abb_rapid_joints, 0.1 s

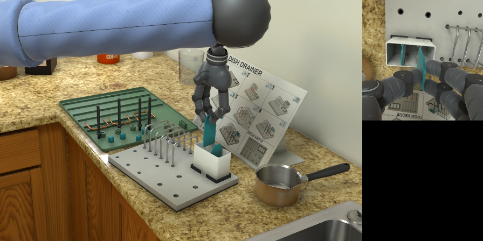R joints 117 66 -120 111 -75 8 55, 683 -474 213, 7 8 -99, 19 98 9, 0, tips 0 -11 177, 15 11 178, -15 9 179. Torso joints 843. Base. Camera -488 -1189 839, 74 52 -43, 59 -81 4
MoveAbsJ [117.0,66.5,-120.4,111.4,-75.3,8.0,54.7], vmax, fine, tool0;
g_MoveTo 0.0;
Set_thumb [0.0,-11.2,176.9];
Set_index [15.2,11.4,178.1];
Set_middle [-15.2,9.4,178.5];
Set_torso [843.1];
Set_base [0.0,0.0,0.0];

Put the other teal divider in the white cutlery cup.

MoveAbsJ [116.5,66.7,-120.3,111.5,-74.7,7.8,54.0], vmax, fine, tool0;
Set_thumb [0.0,-3.0,173.5];
Set_index [15.2,6.4,175.9];
Set_middle [-15.2,3.0,176.1];
Set_base [0.1,0.1,0.0];
